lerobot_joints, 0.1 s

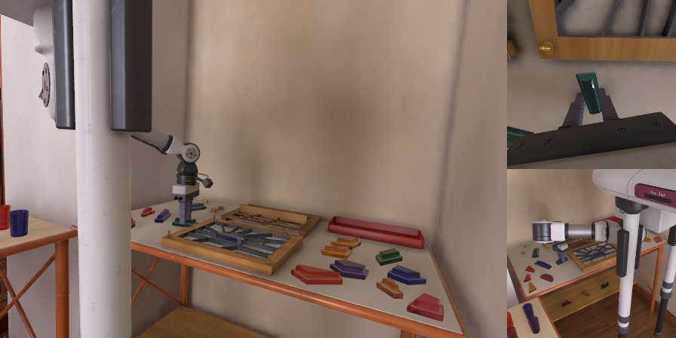R joints -60 96 112 104 89 67 43, 717 96 24, 1 0 -100, -100 -8 -1, 27. Torso joints 638. Base. Camera -113 -375 297, 96 28 -10, 29 -96 6
{"j1.pos": -60.0, "j2.pos": 96.4, "j3.pos": 111.9, "j4.pos": 104.2, "j5.pos": 89.3, "j6.pos": 67.2, "j7.pos": 42.7, "grip.pos": 25, "t1.pos": 638.3, "forward.pos": 0.0, "left.pos": 0.0, "turn_left.pos": 0.0}

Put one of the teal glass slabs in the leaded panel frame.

{"j1.pos": -59.9, "j2.pos": 96.4, "j3.pos": 112.0, "j4.pos": 104.3, "j5.pos": 89.4, "j6.pos": 67.0, "j7.pos": 42.6, "grip.pos": 0, "t1.pos": 638.2, "forward.pos": -0.2, "left.pos": 0.0, "turn_left.pos": 0.0}
